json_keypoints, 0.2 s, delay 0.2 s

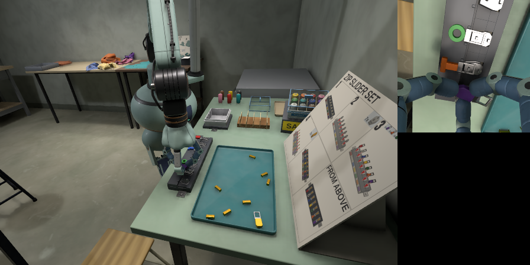R 429 -190 50, -1 0 -100, 93 36 -1, 15, tips 0 -15 132, 14 8 132, -14 7 132. Base. Camera 877 -403 433, -75 46 -48, 56 82 -8
{"arm": {"points": [430.2, -190.2, 170.4, 413.1, -196.7, 50.6, 445.8, -184.1, 50.3], "thumb": [0.0, -15.2, 131.9], "index": [13.9, 7.8, 132.2], "middle": [-13.5, 7.2, 132.4]}, "base": [0.0, 0.0, 0.000]}

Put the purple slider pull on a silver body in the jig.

{"arm": {"points": [425.8, -221.6, 157.3, 416.9, -228.8, 37.4, 432.6, -216.2, 37.2], "thumb": [0.0, -14.0, 131.3], "index": [11.0, 6.2, 130.5], "middle": [-10.0, 5.6, 130.6]}, "base": [-0.1, 0.1, 0.000]}
